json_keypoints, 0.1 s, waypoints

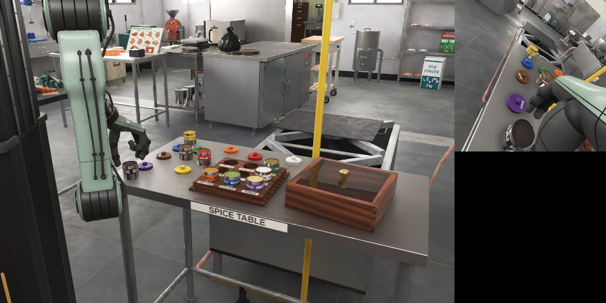R 94 336 72, 0 0 -100, 71 70 0, 67, tips 19 13 149, 31 99 150, 8 99 150, -14 48 80. Base. Camera 331 -898 558, 7 93 -36, 100 -7 0
{"arm": {"points": [94.4, 336.5, 191.6, 63.3, 305.7, 71.6, 125.5, 367.2, 71.6], "thumb": [19.3, 12.7, 148.6], "index": [30.9, 99.3, 150.0], "middle": [8.0, 99.3, 149.9], "ring": [-13.5, 48.3, 79.9]}, "base": [0.0, 0.0, 0.000]}

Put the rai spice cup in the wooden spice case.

{"arm": {"points": [94.7, 336.4, 166.8, 70.4, 313.0, 46.8, 118.4, 360.3, 46.7], "thumb": [19.4, 24.2, 148.6], "index": [30.9, 87.9, 150.0], "middle": [8.0, 87.9, 149.9], "ring": [-13.5, 48.9, 79.8]}, "base": [-0.3, 0.0, 0.000]}
